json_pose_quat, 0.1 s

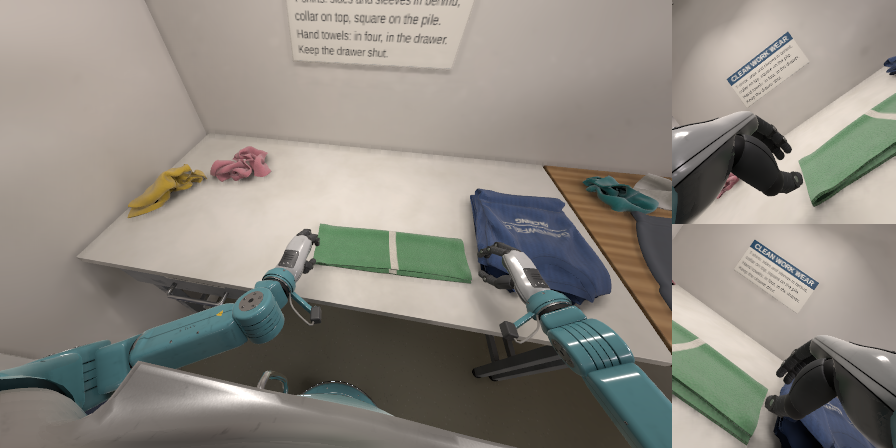R 466 -294 914, 55 21 -81, 82 5 57, 30, tips 15 24 125, 21 69 126, 4 69 125. L 428 125 913, 57 -14 -81, -82 -5 -57, 31, tips 15 -24 124, 21 -69 125, 4 -70 126. Base. Head 10 50. Camera 131 13 1397, 63 11 -77, 18 -98 0
{"right": {"position": [0.466, -0.294, 0.914], "rotation": [0.144, 0.633, 0.709, 0.274], "gripper": 0.030, "thumb": [0.015, 0.024, 0.125], "index": [0.021, 0.069, 0.126], "middle": [0.004, 0.069, 0.125]}, "left": {"position": [0.428, 0.125, 0.913], "rotation": [0.160, -0.673, 0.672, -0.264], "gripper": 0.031, "thumb": [0.015, -0.024, 0.124], "index": [0.021, -0.069, 0.125], "middle": [0.004, -0.070, 0.126]}, "base": [0.000, 0.000, 0.000], "head": [0.176, 0.873]}

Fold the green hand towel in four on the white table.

{"right": {"position": [0.467, -0.292, 0.915], "rotation": [0.143, 0.629, 0.715, 0.272], "gripper": 0.031, "thumb": [0.015, 0.022, 0.125], "index": [0.021, 0.072, 0.126], "middle": [0.004, 0.072, 0.125]}, "left": {"position": [0.429, 0.126, 0.914], "gripper": 0.032, "thumb": [0.015, -0.021, 0.124], "index": [0.021, -0.072, 0.125], "middle": [0.004, -0.073, 0.126]}}
